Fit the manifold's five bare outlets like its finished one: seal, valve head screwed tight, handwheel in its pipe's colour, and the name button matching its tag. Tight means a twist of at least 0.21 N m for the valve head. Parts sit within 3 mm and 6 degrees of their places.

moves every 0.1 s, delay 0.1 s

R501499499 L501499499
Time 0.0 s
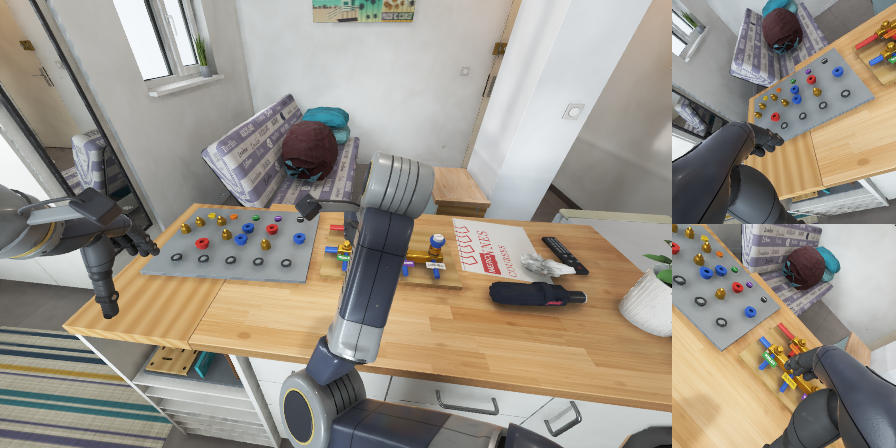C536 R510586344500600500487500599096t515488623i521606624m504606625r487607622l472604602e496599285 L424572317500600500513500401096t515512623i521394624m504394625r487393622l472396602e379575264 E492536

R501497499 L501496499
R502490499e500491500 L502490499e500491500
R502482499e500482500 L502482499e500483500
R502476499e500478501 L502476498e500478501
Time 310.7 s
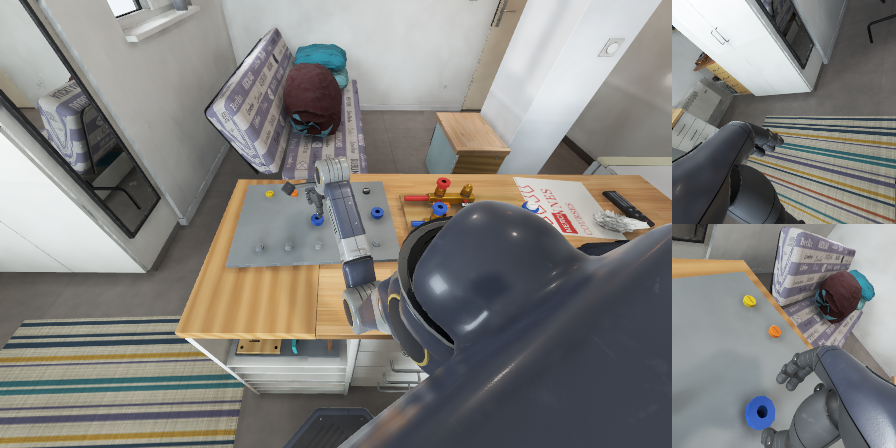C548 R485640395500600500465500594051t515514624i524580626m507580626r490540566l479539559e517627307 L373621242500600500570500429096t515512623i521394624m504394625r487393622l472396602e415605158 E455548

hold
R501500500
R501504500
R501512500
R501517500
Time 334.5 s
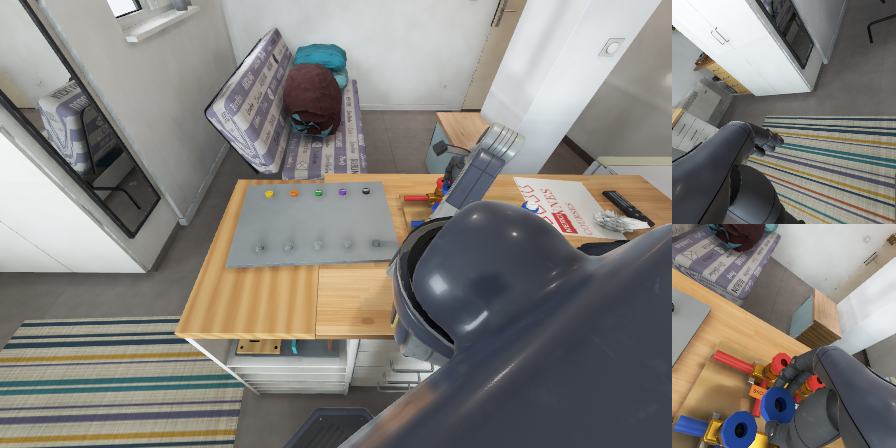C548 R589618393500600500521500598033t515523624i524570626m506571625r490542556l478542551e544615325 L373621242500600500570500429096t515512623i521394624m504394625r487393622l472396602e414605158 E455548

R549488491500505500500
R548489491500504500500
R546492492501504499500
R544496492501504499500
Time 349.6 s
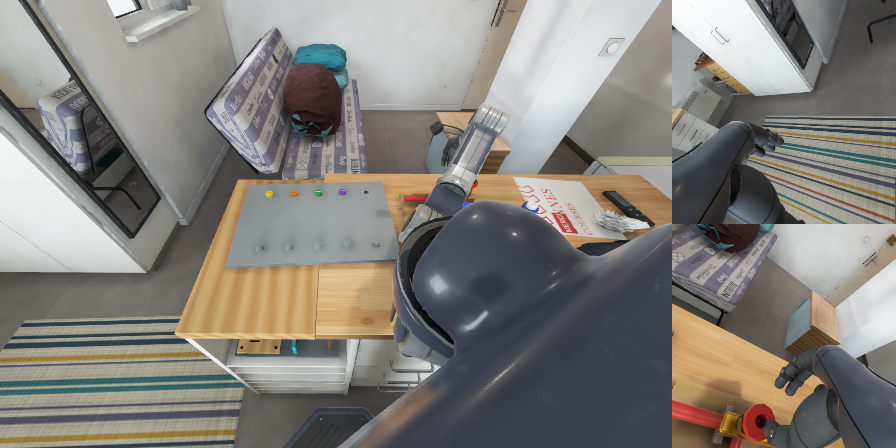C548 R584623421500600500521500598037t515521624i524573625m506573625r490541563l478539556e545603335 L373621242500600500570500429096t515512623i521394624m504394625r487393622l472396602e414605157 E455548

R450509505500499500500
R450509506r500499501l501500502
R449510506r500499501
R449510506
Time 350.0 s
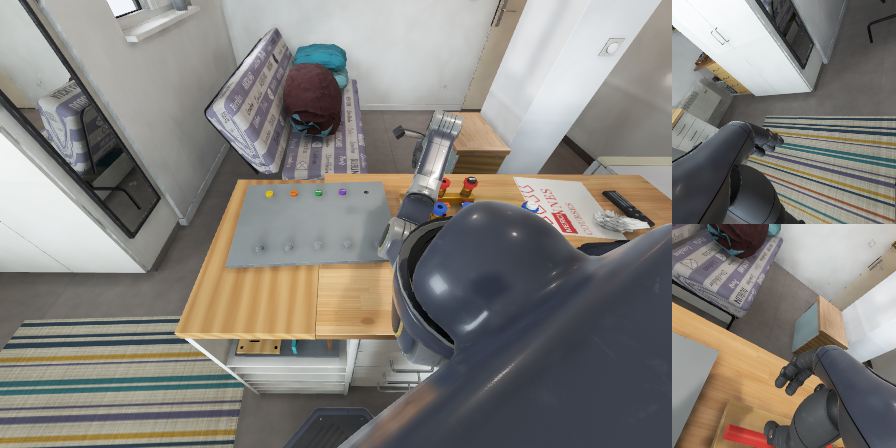C548 R561627425500600500520500598038t515521624i524573625m506573625r490541565l479539559e534609333 L373621242500600500570500429096t515512623i521394624m504394625r487393622l472396602e414605157 E455548

R450509506500499500500r500500501
R451509506
R450510506
R450510506500499501500
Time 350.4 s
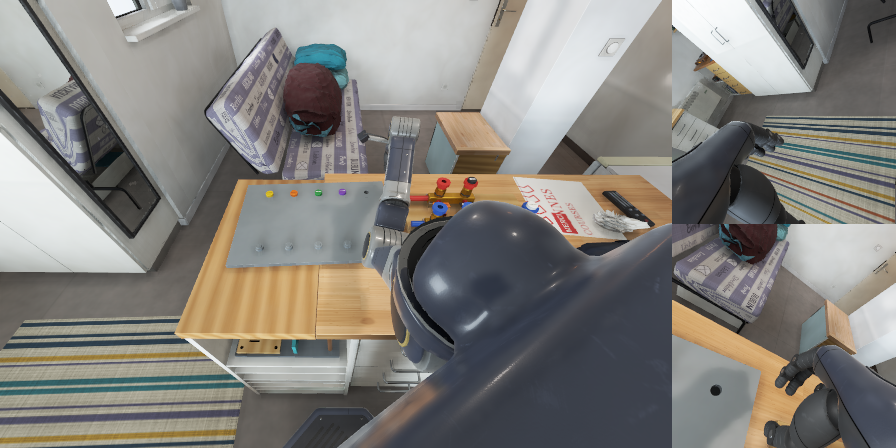C548 R539632428501600500519500598038t515521624i524573625m506573625r490541566l479539559e525611331 L373621242500600500570500429096t515512623i521394624m504394625r487393622l472396602e414605157 E455548

R450510505
R452510505
R455510505
R462510505
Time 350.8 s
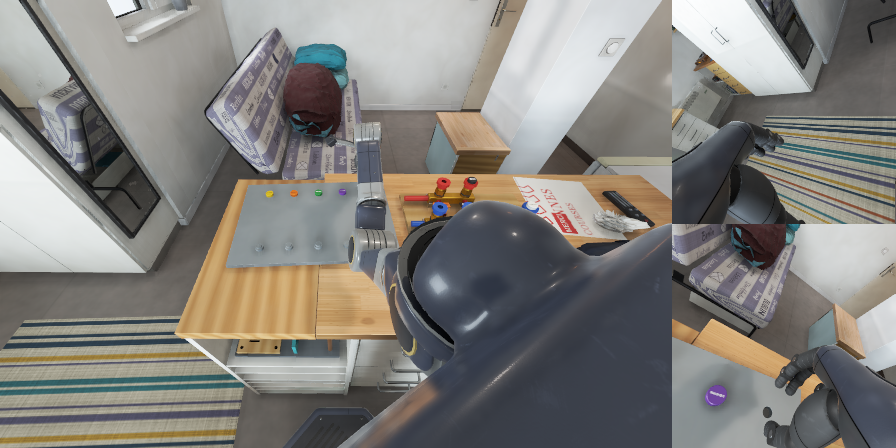C548 R517637431500600500519500598038t515521624i524573625m506573625r490541566l479539559e518610331 L373621242500600500570500429096t515512623i521394624m504394625r487393622l472396602e415605157 E455548

R470510504
R480511502
R487510500
R494505500
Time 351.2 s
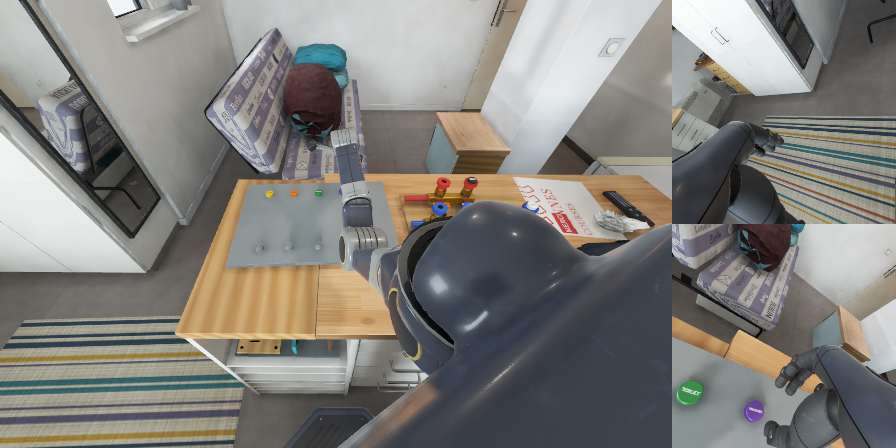C548 R507642432500600500519500598038t515521624i524573625m506573625r490541566l479539559e515609331 L373621242500600500570500429096t515512623i521394624m504394625r487393622l472396602e415605157 E455548

R499501499
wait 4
R502499500
hold
R501499500
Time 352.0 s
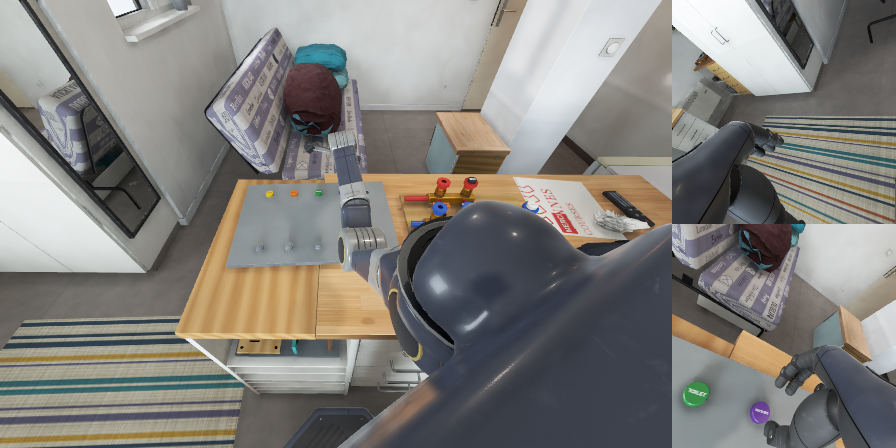C548 R507642432500600500519500598038t515521624i524573625m506573625r490541566l479539559e515609331 L373621242500600500570500429096t515512623i521394624m504394625r487393622l472396602e415605157 E455548

hold
hold
R500507499
R500515499
R501519499
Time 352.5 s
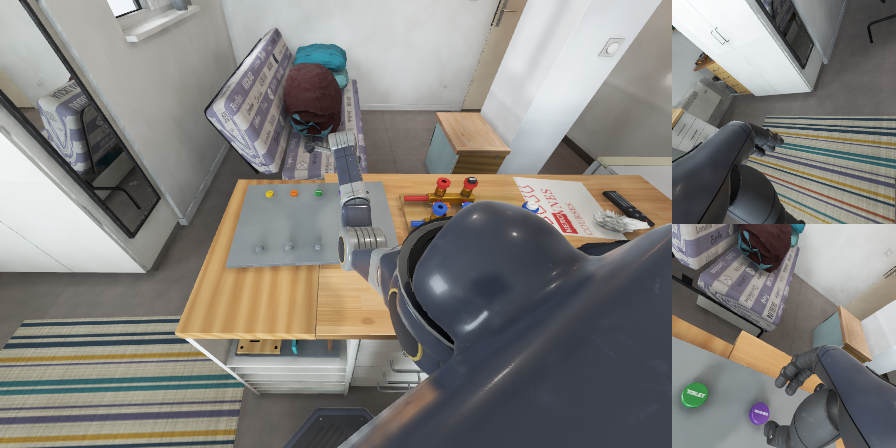C548 R507644433500600500519500598038t515521624i524573625m506574625r490541566l479539559e515609331 L373621242500600500570500429096t515512623i521394624m504394625r487393622l472396602e415605157 E455548

R501518499
R501516499
R501513499t500503500i500497500m500496500
R500510499t500510500i500489500m500489500
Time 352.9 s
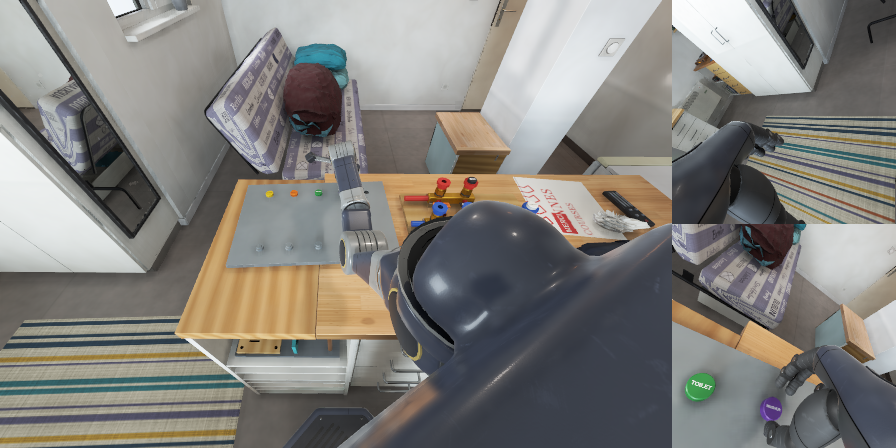C548 R507652432500600500519500598038t515521624i524573625m506573625r490541566l479539559e515611330 L373621242500600500570500429096t515512623i521394624m504394625r487393622l472396602e415605157 E455548

R500507499t500504500i499499500m500499500
R500504499500499500500t500501500i500499500m500498500
R501501499t500499500i499500500m500499500
Rt500505499i500495499m500495499r500500499l500500499
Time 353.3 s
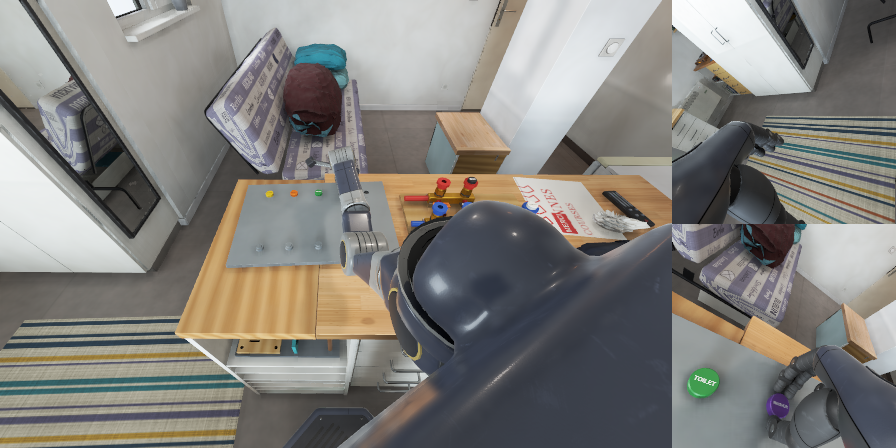C548 R507655433500600500518500598027t515527624i524569625m506569625r490541566l479539559e515611330 L373621242500600500570500429096t515512623i521394624m504394625r487393622l472396602e415605157 E455548

Rt501510498i499492499m500493498r500500497l500500497
Rt501513497i499492499m500493498
Rr500500497
Rt501512497m500494498r500500497l501501498
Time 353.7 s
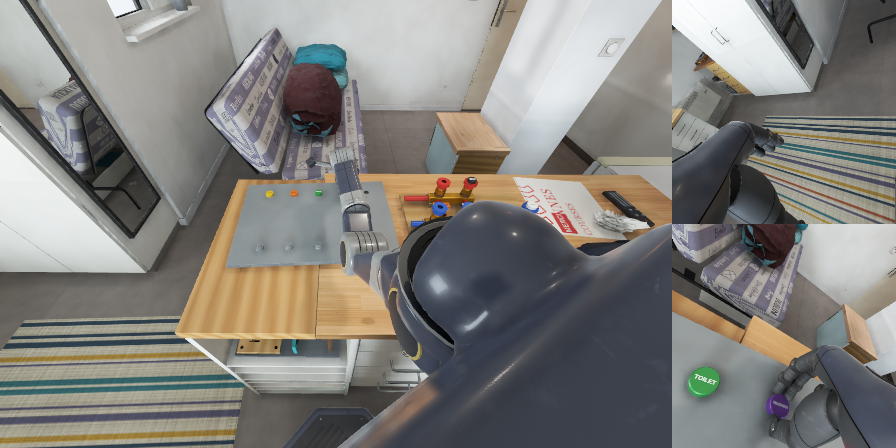C548 R507655433500600500518500598021t516528624i523564625m506565625r490541563l479539557e515611330 L373621242500600500570500429096t515512623i521394624m504394625r487393622l472396602e415605158 E455548

Rt501513497i500494499m500493498l501501498
R501500499r500500497l501501498
R501494499l500500498
R501487499r499500497l500500498
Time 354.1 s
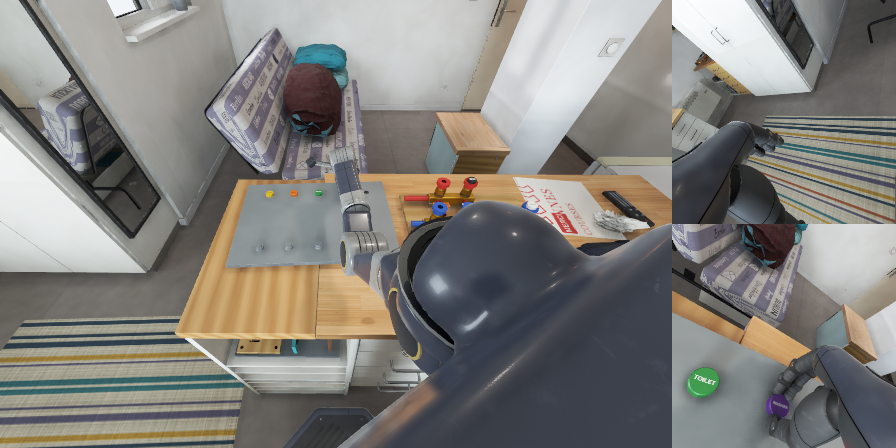C548 R507655433500600500518500598021t516529624i524564625m506565625r491541560l479540554e515611330 L373621242500600500570500429096t515512623i521394624m504394625r487393622l472396602e415605157 E455548

R505476498
R512469494i499494498r500501498l500501498
R526470489
R539476484500501500500
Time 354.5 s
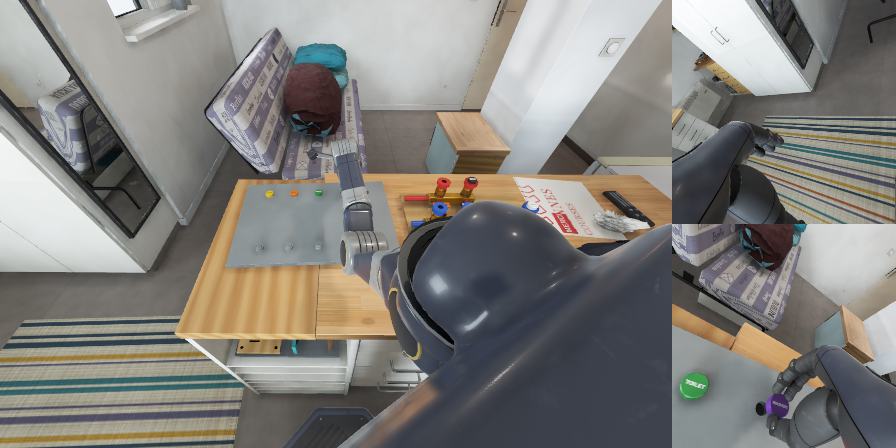C548 R511644431500600500518500598021t516529624i524564625m506565625r490541557l479541552e517612329 L373621242500600500570500429096t515512623i521394624m504394625r487393622l472396602e415605157 E455548

R547481482r499501499l500501499
R548484482
R548486482
R548488481500501500500
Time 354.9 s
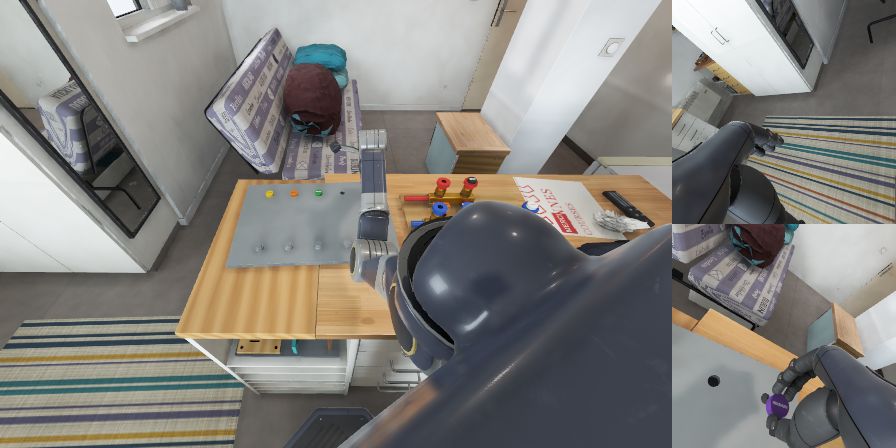C548 R531636423500600500519500598021t516529624i524564625m506564625r490542556l478542551e523616326 L373621242500600500570500429096t515512623i521394624m504394625r487393622l472396602e414605157 E455548

R548488481r500501499
R548488481
R548487481
R549488481499501500500
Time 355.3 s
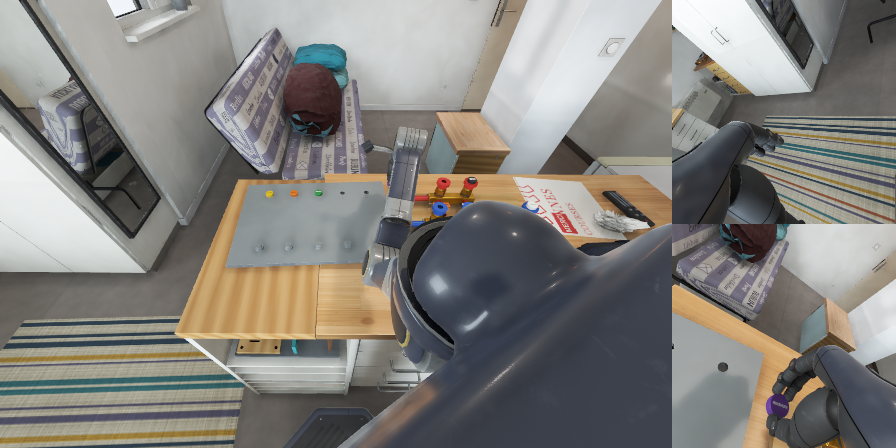C548 R552631415500600501519499598021t516529624i524564625m506564625r490543556l478542551e530617325 L373621242500600500570500429096t515512623i521394624m504394625r487393622l472396602e414605157 E455548

R548488482
R548487482
R548487481500501500500
R548488480
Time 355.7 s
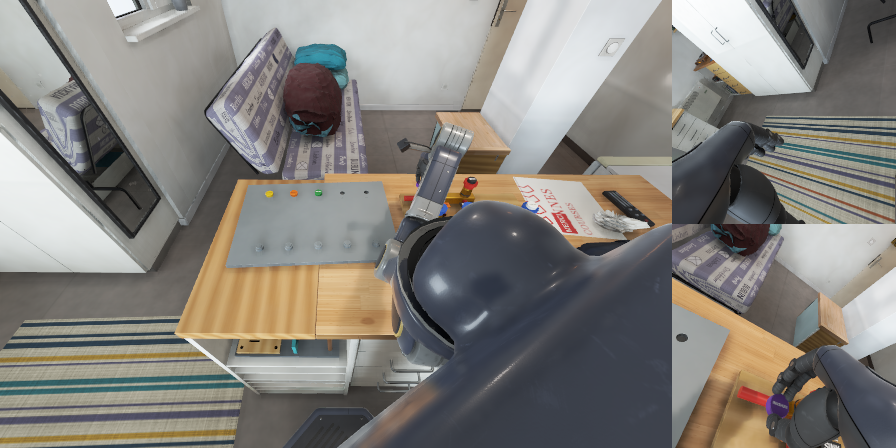C548 R573625407500600500520500598021t516529624i524564625m506564625r490543556l478542551e538615326 L373621242500600500570500429096t515512623i521394624m504394625r487393622l472396602e414605157 E455548

R548487481
R548488481500501500500
R548488481
R548488481
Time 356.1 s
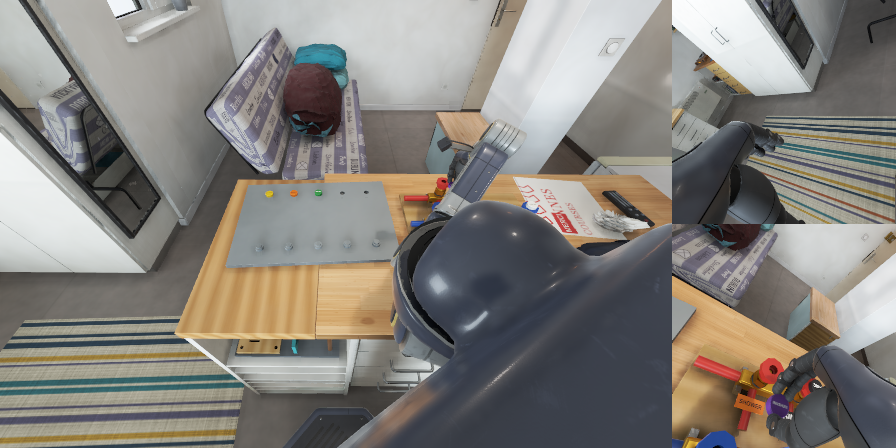C548 R594620399500600500522500598021t516529624i524564625m506564625r490543556l478542551e548611328 L373621242500600500570500429096t515512623i521394624m504394625r487393622l472396602e414605158 E455548

R546489481500501499500
R544491482
R538493485
R531496487
